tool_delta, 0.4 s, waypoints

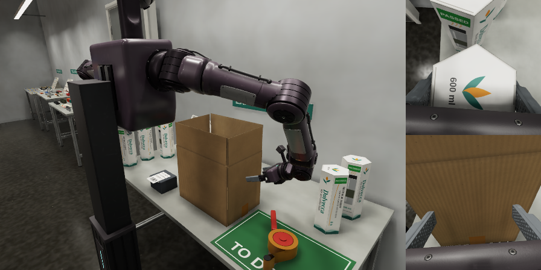R 218 485 909, -61 42 67, 74 0 67, 110. L -535 474 1564, 35 90 26, 62 -1 -79, 94. Base. Camera 725, -1 32 95, 100 3 0

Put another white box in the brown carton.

R500500499500500500500 L519503461499501500490 B500500500
